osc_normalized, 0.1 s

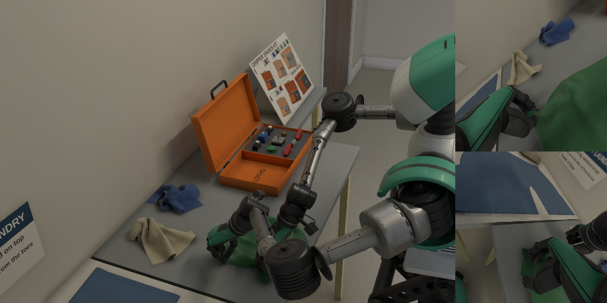R 391 147 835, -11 -9 -99, 75 64 -14, 29, tips 13 25 125, 26 69 124, 5 69 125, -10 40 66, -22 39 60. L 551 147 822, -2 -1 -100, -100 -7 2, 0, tips 16 -42 122, 23 -56 124, 6 -56 124, -10 -43 56, -22 -42 51. Base. Camera 9 1129 1838, 39 -76 -51, -90 -43 -6

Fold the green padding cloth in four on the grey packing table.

[-0.005, 0.000, -0.023, 0.000, 0.000, 0.000, 0.42, 0.000, 0.000, 0.000, 0.000, 0.000, 0.000, 0.000, 0.000, 0.000, 0.000, 0.000, 0.000, 0.000, 0.000, 0.000, 0.000, 0.000, 0.000, 0.000, 0.000, 0.000, 1.00, 0.000, 0.000, 0.000, 0.000, 0.000, 0.000, 0.000, 0.000, 0.000, 0.000, 0.000, 0.000, 0.000, 0.000, 0.000, 0.000, 0.000, 0.000]
